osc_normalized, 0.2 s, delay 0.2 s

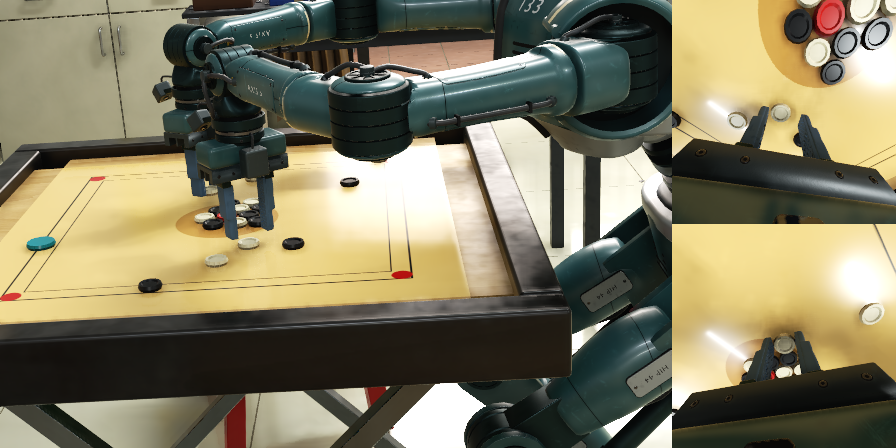R 587 -83 31, -1 0 -100, -52 -85 0, 30. L 506 106 29, 0 0 -100, -85 -53 0, 42. Base. Camera 330 1510 527, 4 -94 -34, -100 -2 -7

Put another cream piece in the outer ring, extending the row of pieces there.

[0.000, 0.000, 0.000, 0.000, 0.000, 0.000, 0.47, 0.001, 0.001, 0.005, -0.003, 0.001, -0.005, 0.23, 0.000, 0.000, 0.000]
